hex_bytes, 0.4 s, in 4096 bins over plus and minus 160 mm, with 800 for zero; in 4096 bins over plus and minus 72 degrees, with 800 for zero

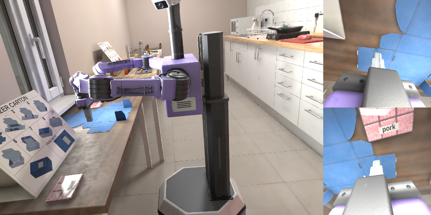R -418 401 1425, 1 100 0, 4 0 100, 0. L -431 400 1084, 1 100 1, 3 -1 100, 0. Base. Camera 453, -4 33 94, 99 12 0

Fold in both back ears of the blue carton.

872819848800800800FFF8727E3847800800800FFF800800800
